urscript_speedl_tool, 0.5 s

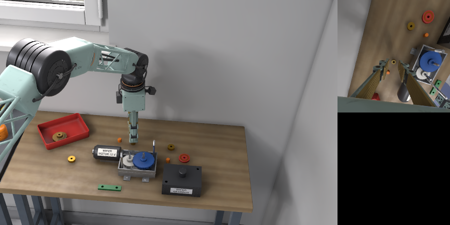R -85 1180 1234, 0 100 -1, 15 -1 -99, 36. Camera 1237, 3 65 76, 100 -5 0

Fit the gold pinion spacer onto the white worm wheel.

speedl(in_tool([-0.002, -0.004, 0.032, 0.00, 0.00, 0.00]), a=5)
rq_move(203)
